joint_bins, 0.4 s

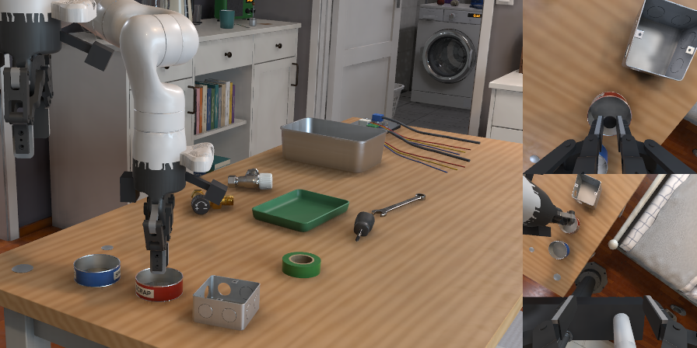R joints -35 15 -57 92 13 80 156, 421 -266 271, 0 0 -100, 0 -100 0, 85. L joints 32 63 -33 41 30 81 132, 562 -116 61, 0 0 -100, -10 -99 0, 18. Camera 620 -1173 501, 8 96 -29, 100 -7 4

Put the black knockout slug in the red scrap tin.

128 128 128 128 128 128 128 255 127 134 130 136 130 114 126 46
